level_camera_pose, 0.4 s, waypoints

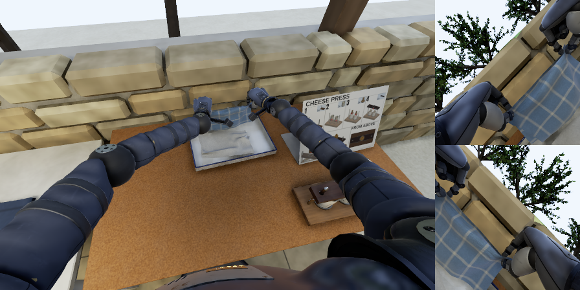R 150 583 672, -13 87 48, -42 -49 76, 0, tips 12 35 124, 17 48 124, 7 45 62, -10 43 56, -22 42 51. L -51 582 618, -8 86 50, -7 49 -87, 0, tips 16 -40 122, 17 -54 124, 7 -45 63, -10 -42 56, -22 -41 51. Base. Camera 753, 0 81 59, 100 0 0
R537646418487587548458451576000t500500500i500500500m500500500r500500500l500500500 L487646404492586550493549413000t500500500i500500500m500500500r500500500l500500500 B500500500

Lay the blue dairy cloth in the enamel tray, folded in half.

R538649421487587548458451576000t506524491i504480490 L488649408492588547495547412000t502483493i502516493r501500500l501500500
